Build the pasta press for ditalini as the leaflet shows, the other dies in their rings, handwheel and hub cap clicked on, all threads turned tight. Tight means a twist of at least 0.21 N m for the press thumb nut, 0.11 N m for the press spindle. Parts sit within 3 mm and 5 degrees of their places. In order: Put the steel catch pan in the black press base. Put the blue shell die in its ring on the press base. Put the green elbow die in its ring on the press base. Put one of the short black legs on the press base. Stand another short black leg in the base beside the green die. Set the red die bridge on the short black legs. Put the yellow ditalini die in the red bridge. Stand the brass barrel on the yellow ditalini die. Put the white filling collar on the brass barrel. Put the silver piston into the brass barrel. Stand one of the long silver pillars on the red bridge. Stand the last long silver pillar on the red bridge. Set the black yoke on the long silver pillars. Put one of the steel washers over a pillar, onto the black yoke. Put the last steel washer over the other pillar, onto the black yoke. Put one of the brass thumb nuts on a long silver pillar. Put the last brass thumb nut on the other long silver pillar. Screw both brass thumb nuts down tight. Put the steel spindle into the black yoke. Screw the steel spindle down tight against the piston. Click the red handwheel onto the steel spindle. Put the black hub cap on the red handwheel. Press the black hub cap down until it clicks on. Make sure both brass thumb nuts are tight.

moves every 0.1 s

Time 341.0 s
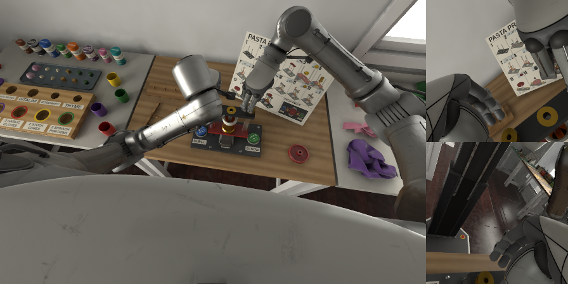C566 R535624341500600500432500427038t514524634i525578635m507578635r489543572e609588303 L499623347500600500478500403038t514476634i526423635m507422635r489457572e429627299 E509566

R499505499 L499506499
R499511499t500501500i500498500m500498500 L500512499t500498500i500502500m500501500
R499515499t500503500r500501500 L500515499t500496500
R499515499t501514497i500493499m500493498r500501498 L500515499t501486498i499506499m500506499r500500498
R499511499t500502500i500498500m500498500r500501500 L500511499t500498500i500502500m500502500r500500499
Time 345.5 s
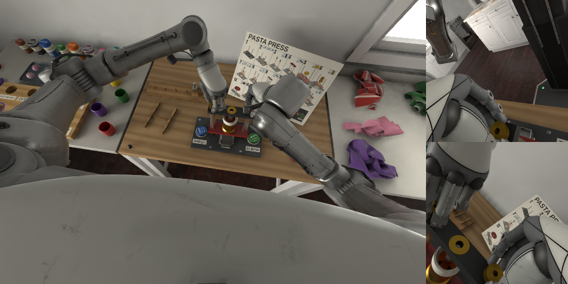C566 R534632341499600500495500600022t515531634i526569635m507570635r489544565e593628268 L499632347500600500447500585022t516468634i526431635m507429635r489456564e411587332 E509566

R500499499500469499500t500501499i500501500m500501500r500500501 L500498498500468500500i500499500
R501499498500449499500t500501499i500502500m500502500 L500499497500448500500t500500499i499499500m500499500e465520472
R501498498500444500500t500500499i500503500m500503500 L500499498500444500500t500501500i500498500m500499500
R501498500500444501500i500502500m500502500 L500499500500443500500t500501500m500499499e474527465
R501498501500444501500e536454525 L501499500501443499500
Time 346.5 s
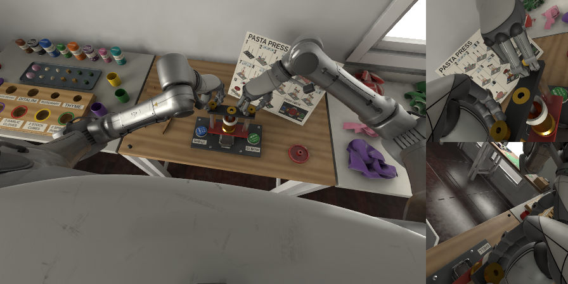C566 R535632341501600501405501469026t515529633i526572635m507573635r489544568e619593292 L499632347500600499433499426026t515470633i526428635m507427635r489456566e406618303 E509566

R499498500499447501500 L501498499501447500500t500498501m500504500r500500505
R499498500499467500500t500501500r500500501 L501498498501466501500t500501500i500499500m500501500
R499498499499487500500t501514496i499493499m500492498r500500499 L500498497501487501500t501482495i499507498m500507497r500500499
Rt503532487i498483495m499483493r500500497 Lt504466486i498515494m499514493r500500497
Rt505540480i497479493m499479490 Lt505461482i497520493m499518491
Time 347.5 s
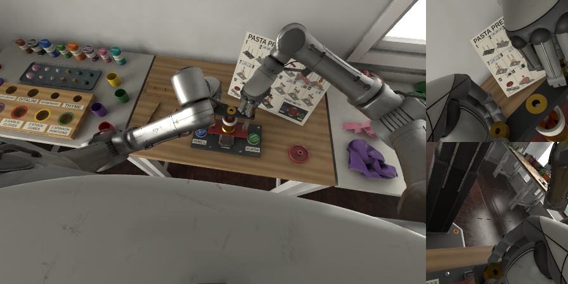C566 R534632342501600500417501444018t516535633i526569635m506569634r489544565e614590298 L499632346499600500456499410019t516467633i525432635m506431634r489457565e415624299 E509566

R499499498501556501500t501524491i498489497m500488496r500501497 L498499500500556499500t501479493i499510497m500509497r500499497
R499499498501557501500t501520493i498491498m500490496r500501497e518525458 L499498499500556499500t500483495i498508498m500507498r500499497
R499499498501556501500t500517495i498493498m501492497 L499499500500556499500t500486496i499506498m500506498r500499498
R499499498501556500500t500514496i499494499m501493498r500501498e495537463 L499499500499556499500t500488497m500505498e482451536
R499499499501556500500t500513497i499495499m501494498 L499499500499556499500t500488497i499505499r500498499
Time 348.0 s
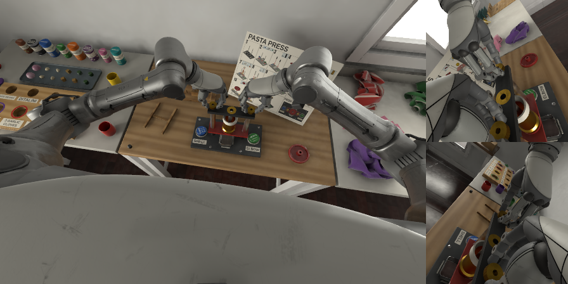C566 R534632341501600499409501541020t516533634i526569635m506569635r489545561e621604278 L499632347498600501400498491020t516468634i526431635m506430635r489455561e396600315 E509566

R499499499501557500500t500512496r500502499e467546475 L499499500499556499500t500486496i499507498m500507497e513463537
R499500499501557500500t500512496i499496498 L499499500498556499500t500483495i499508498m500508497
R499500499501556500500t500506498i499498499m500497499r499500500 L500499500498556500500t500491498i499504499m500504499
R499499499501556499500t500500501i500500501m499500500r500499500 L500499500499556500500t500501500i499500500m500501500r500501500
R499499499501532499500t500500501i500500501m500501500 L500498499499531500500i500499500m500499500
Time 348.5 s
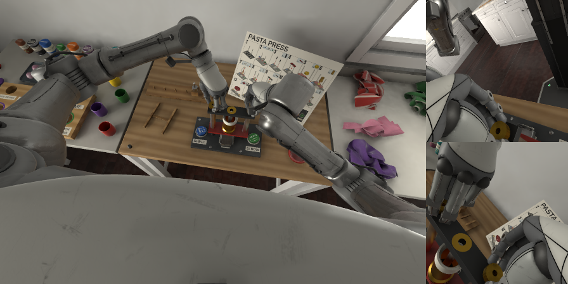C566 R534632341499600500489500599022t515532634i526570635m507570635r489546560e598625270 L499632347500600501441500581022t516468634i525431635m506430635r489453560e409585333 E509566

R499499499501488499500t500500499i500501500 L500499498499487500500t500501500
R500500498500456499500t500500499m500502500 L499499498500456500500t500501500i500499500m500499500
R501499498500446500500i500502500m500502500 L500499498500446500500m500499500e463519470
R501498499500444501500t500499500i500502500m500503500 L500499498500444500500t500502500i500498500m500499500
R501498500500443501500i500501500m500502500 L500499499501443499500e478530465
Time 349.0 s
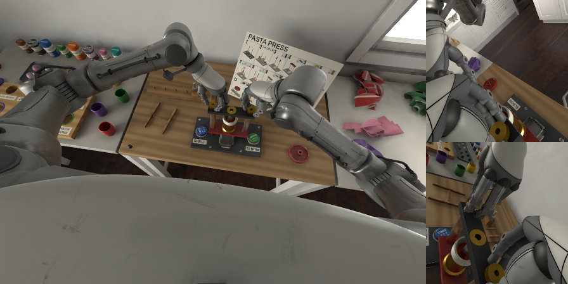C566 R534632341502600500432501573026t515530634i526572635m507573635r489546560e615612273 L499632347499600499405499530026t515470634i526429635m507427635r489454560e397591323 E509566

R501498501500444501500m500501500e528453529 L500499499501443499500r500500502
R501497500499444502500t500498500r500498505 L501499498501444499500t500501500r500501502e506546464
R500497500499444502500r500497507e500464539 L501499498501444499500m500501500
R500497500499444501500i500501500r500497507 L501499498501443499500
R500498500499444501500t500503500i500497500m500496500r500500507 L501499498501443500500t500497500i500504500m500503500r500502509
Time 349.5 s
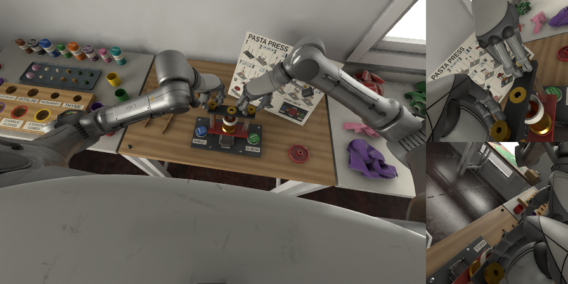C566 R535632341501600501402501479029t515528634i526573635m507574635r489543567e621592290 L499632347500600499426499433028t515471634i526427635m507427635r489455562e402614305 E509566

R499497500499444501500t501504500i500496500m500495500 L501498498501443501500t500496499i499502499m500502499
R499497500499468500500 L501498498502468501500t502480494i498510497m500509496r500500505
R499498499499512500500t500503499m500498499 L501499498502512501500t504465486i497517494m499516493r500499498
R500499498500544500500t501516495i498492497m500493496r500500498 L500499499501544500500t506456478i497522492m499520491r500500497
R500499497500555500500t503528489i497486495m499487494r500500497e525521459 L499498499500555500500t506456477r500500497
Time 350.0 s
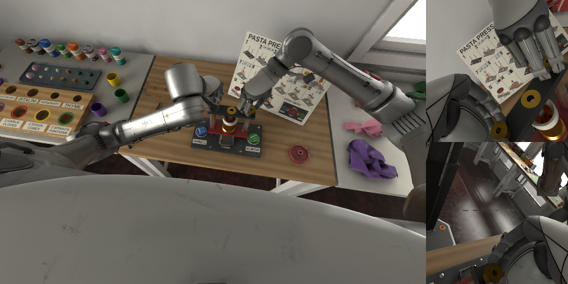C566 R535632341501600500408501461022t515532634i526569635m507570635r489544571e619589295 L500632347499600500439500421018t516466633i525431634m506432633r489456568e408618303 E509566

R500499498500557500500t503532488i498485495m499486494r500500497 L500498499500556499500t505457478i498523491m500518492r500500497
R500499498501556501500t503533486i498484495m499485494r500500497e509530460 L500499499500556499500t504462481i498522492m500517492r500500497
R499499498501556501500t503533486i498484494r500500497 L500499499499556499500t503467485i498518494m500515494r500499497e484450535
R499499498501557501500t503529488i497485495m500488495r500500497e482544468 L500499499499556499500t502473489i497515495m500512495r500499497
R498499498501556500500t502526490i498487495m500490495r500501497 L500499499499556499500t501478492i498512497m500509497r500499497e515464536
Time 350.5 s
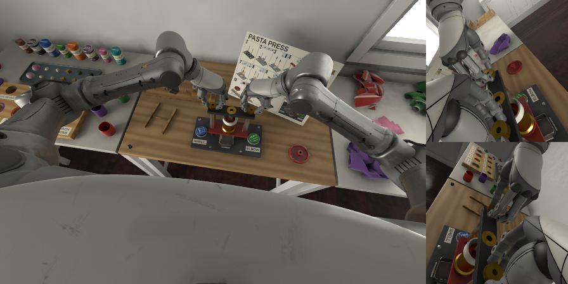C566 R535632341500600499419501559019t516534633i526569635m506568634r489544566e621606275 L499632347499600501401499512018t516466633i526430635m506432634r489455563e394593320 E509566

R498499498501557500500t501522492i498489496m500491496r500501497 L500499498499556500500t500482494i499510497m500507497
R498499499501557500500t500511496i499494498m500495498r500500499 L500499498499556500500t500491498i499505499m500504499
R498499499501557499500t500501500i500500501m500499500r500499502 L500499498499556500500t500499500i500501500m500501500r500500502
R498498499501532499500t500501500m500501500 L499498498499531500500t500499500i500499500m500500499
R499498499501488499500t500501500i500501500 L499499498500487501500t500499500m500499500
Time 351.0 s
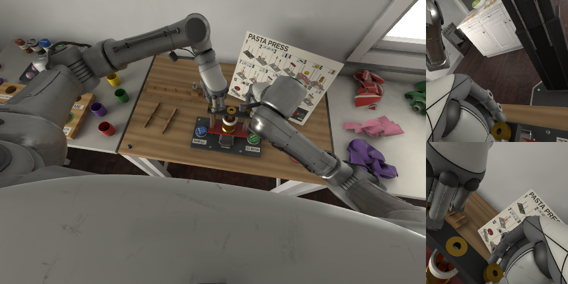C566 R534632341499600500497500600023t515530634i526570636m506569635r489544565e598624271 L499632347501600500448500585022t515469634i526429635m506431634r489455563e410582334 E509566

R499499499501456499500t500501500m500501500 L499499498500456501500t500499499i500499499
R500499498500445500500t500501499i500502499 L499499498500445500500t500500499i500499500m500499500
R501498499500444500500t500500499i500503500m500502500 L500499498501443499500t500501499i500498500m500499499e466523467
R501498500500444501500t500499499i500502500 L500499499501443499500i500499500
R501498500499444502500i500500501e527451527 L500499499501443498500e489539463
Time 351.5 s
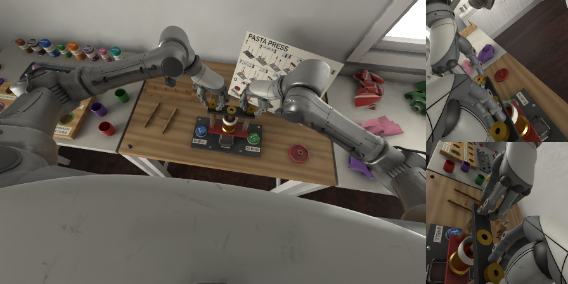C566 R534632341502600500418502558026t515530633i526573635m506572635r489544566e621604276 L499632347498600499401498510026t515470633i526428635m506428634r489455564e394591321 E509566

R501498500499444502500i500499500 L501499498501443498500t500502501i500499500m501499501r500501508
R500497500499444502500e498464539 L501498498502443499500t500497500i500501500m501500500r500501507
R500497500499444501500m500499500 L501497498502443499500t501489498i499505499m500504499r500500503
R499497500499443501500t500499501i500497500m501501500r500500506 L501497499502443499500t502477493i498511498m500511497r500500497
R499497500499443501500t500501502m501501501 L501498499502443500500t504463484i497519494m499518493
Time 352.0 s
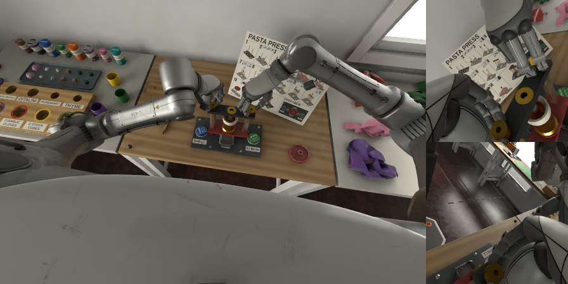C566 R535632342501600501409501459026t515530633i526572635m506572635r489544567e620586296 L499632347500600499440499420021t516467633i525429635m507430634r489456568e405616305 E509566

R499498499499456501500i500501500 L501497499502455500500t506455476i497523491m499520490r500500497
R499498500499478500500t500503500r500500501 L501497499501477500500t506456476m499518491r500500497
R499499499t501508498i499495499m499496499 L501497499501493500500t505457478i497523491m500518492
Rt502522493i498486497m499488496r500500497 Lt504461481i497522492m500517493r500499497
R499499498500500500500t504535486i497480494m499483493 Lt503466484i498518494m499514494r500499497
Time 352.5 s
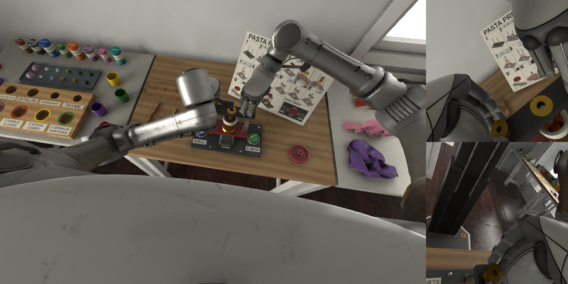C566 R535632342500600500432500427021t516532634i526569635m506570635r489544571e612583304 L499632346499600499477499403018t516465633i525430635m507432634r489456564e418623302 E509566

R500499498500512500500t504536484i497481493m499485493r500500497 L501498499501512499500t502473489i498514496m499511496
R500499498500534500500t504534486i497483494m500487494r500500497 L501498499501534499500t501479492i498511497m500507497r500499498
R500499498501550500500t503529489i498485495m500489496r500500497 L501498499500550499500t501483494i499509497m501505498
R500499498501556500500t502525491i498487496m500491497r500500497 L501498499500555499500t500485496i499508498m500504499r499499499
R500500498501557501500t502521493i499489497m500493498r500501497e520523459 L500498499500556498500t500483495i499509498m500505498
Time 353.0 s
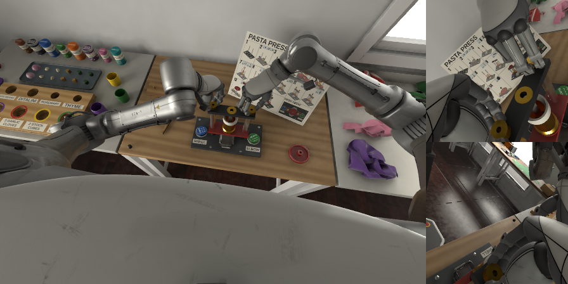C566 R535632341501600500402501481020t516532634i526568635m507569635r489544566e623588291 L499632347498600500424499435020t516467633i526430635m507431634r489454561e401611308 E509566

R500500498501556501500t501515495i499492498m500496498r500501497 L500498498499556498500t501479493i498511497m500507497
R500500498501556501500t500511497i499494499m500497499r500501497e497539463 L500499498499555499500t501478493m500508497
R499500499501556500500t500509498i499495499m500498499r500501497 L500499498499555499500t501477492i499513496m500509497e503455535
R499500498501557500500t500509498 L500498498499556500500t501476492m500510497
R499500499501557500500t501512497m500497499r500501499 L500498498499556500500t501476492e530475533
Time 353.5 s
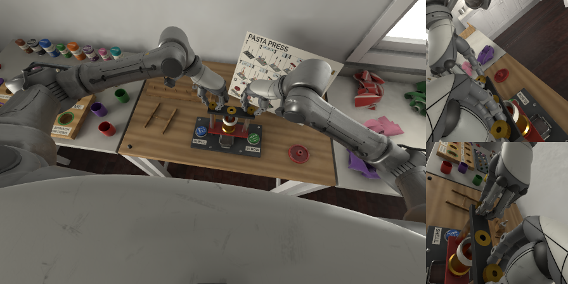C566 R534632341500600499433501575021t515531634i526568636m507570635r489545561e619608274 L499632347499600501405499532019t516466634i526430635m507431634r489454560e396586325 E509566

R499500499501557499500t500506498i499497499m500498499 L500499497499556500500t500488496i499507498m500505498
R499500499501556499500t500499500i499500500m500499500r500499501 L499499497499556500500t500500499i499500500m500500499
Ri500501500m500501500r500499501 L499498497499531500500t500501500i499499500m500499500
R500499498501488498500 L499498497499487501500i499499500m500499500
R500499498500456498500t500500499i500502500m500502500 L499499498500456501500i500499500m500499500
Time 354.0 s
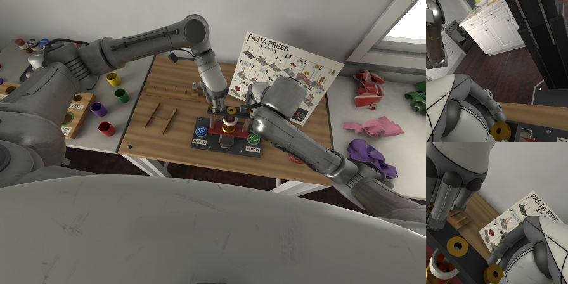C566 R534632341500600500486500599024t515529634i526569636m507570635r489545561e604621271 L499632347500600500438500579024t515469634i525429635m507430635r489454560e407581333 E509566

R501498498500445500500t500499500i500502500m500502500 L499499498500445500500t500500499i500498500m500499500
R501498499500443501500t500498500i500503500m500503500 L499499498500443499500
R501499500500443501500i500502500 L500500499501443499500i500499500m500501499e474528467
R501498501500444501500e525450528 L500500498501444499500i500501500
R501498500499444502500i500501500r500499505 L501499498501443499500e503549465
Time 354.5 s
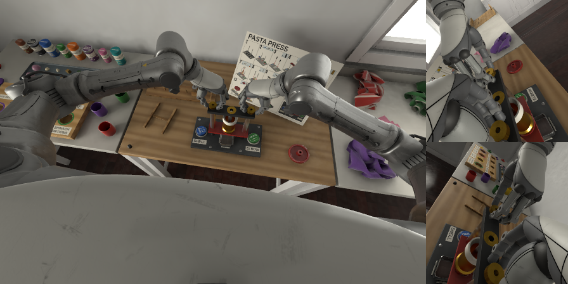C566 R534632341502600500408502539029t515528634i526573636m507574635r489545562e625596280 L499632347498600499401498490026t515469633i525427635m507428635r489454560e392592319 E509566

R500497500499444502500m500499500r500499506e497463538 L501498498501443499500
R500497500499444501500r500499506 L501498498502443499500
R499497500499444501500t501504500i499495499m500498500r500499506 L501498499502443499500t500501501i500503500m500501501r501503511
R499498500499443501500t501505500m500496500 L501498499502442500500t500499501i500504500m500503501
R499498500499468500500i500496500 L501498498502467500500m500498501
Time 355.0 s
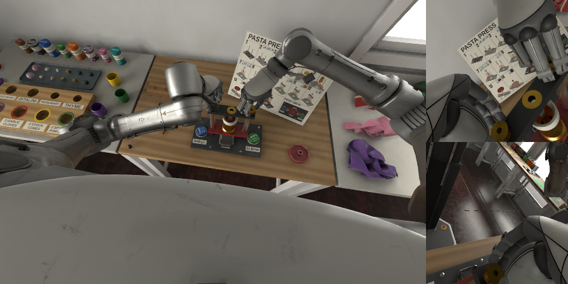C566 R535632341500600501419500442024t515531634i526570635m507572635r489543571e617582301 L499632347500600499459499409025t515470634i526429636m507429635r489457569e410618305 E509566

R500498499499512500500t500504499i500498500m500499500 L500498498501512500500t500501500i500501500m500499500
R500498498500544500500t501518494i499491497m499493497r500501498 L499498498501544500500t501483495i499509497m500508497r500499499
R500499498500555500500t503531487i497484494m499485493r500500497 L499498498501554500500t504467487i498516494m499517493r500500497
R499499498500556500500t503530487i497483494m499484493r500500497e521522460 L499498498500556499500t505460482i497521492m499520491r500500497
R499499498501556500500t503530488i497483494r500500497 L499497500499556499500t504465484i497519493m499518492r500500497
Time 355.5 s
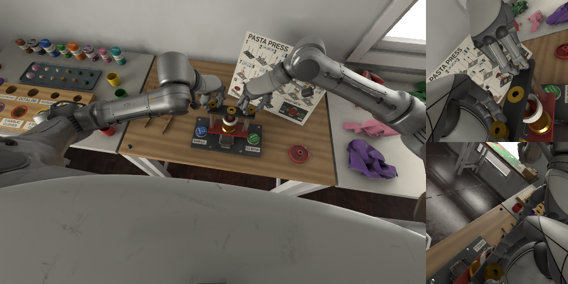C566 R535632341501600499400501502019t516535633i526569635m506570634r489543569e626587288 L499633347498600500412499452018t516466633i526432635m506430635r489457569e396603312 E509566

R499499498501556500500t503529488m500485494r500500497e500538464 L499497500499556498500t503466485m500519492r500500497
R499499499501556501500t502528489i497484495m500486495r500500497 L499498500499556498500t503469487i497516494m500517493r500500497e502451535
R499499499502556501500t502525491i498486496m500488496r500500497 L499498500499555499500t502474490i498513496m500514495r500500497
R499499499502557500500t501522492i498487496m500489496r500501497 L500497500499555499500t501479493i498511497m499512496r500499497e532475533
R499499500501557499500t500511497i499493498m500494498r500500499 L500498500499556500500t500489497i499506499m499506498r500500499
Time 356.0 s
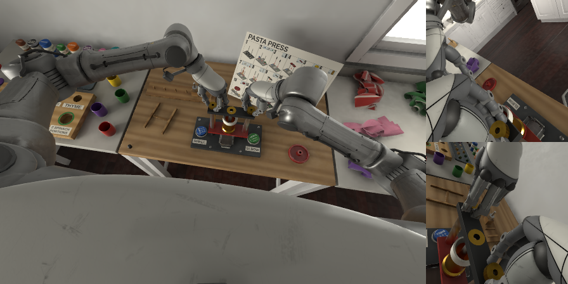C566 R534632341499600499450500587019t516534633i527569635m506570635r489544564e617610273 L499633347499600501414499550019t516466633i526432635m507430635r489456564e398581330 E509566

R498499500500557499500t500499500i499500500m500500499r500500502 L500498499499557500500t500499500i499500500m500501500r500500502
R499499500501532499500i499501500m500501500 L500498499499532500500t500500499m501500500
R500499499501488499500 L500498499500487500500t500500499i500499499m501499499
R500499498500456499500t500501499i500501499m500501500 L500498498500455501500m500499499
R501498498500445500500i500502500m500502500 L500498498500445500500t500501500i500499499
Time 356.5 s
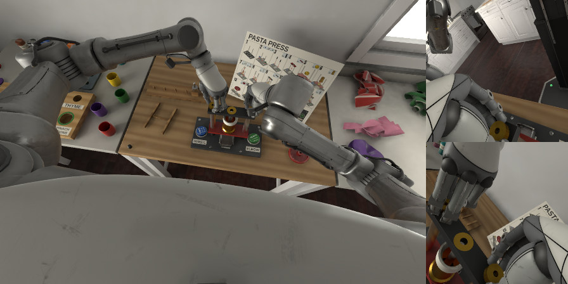C566 R534632341501600499467501594023t515531634i526570635m506571635r489544566e611615273 L499632347499600500424499565023t516468633i526430635m508427635r489456566e403579333 E509566

R501498499500444501500t500500499i500503500m500503500 L500499499501444499500t500502500i500498500m500499500
R501499500500444501500 L500500499501443499500i500498500m500499500
R501498501500444501500m500501500 L501499498500443499500e486540466
R501498501499444501500i500499500m500499500e510452535 L501499498501444498500
R500497500499444502500i500499500m500498500 L501499498502444499500i500501500
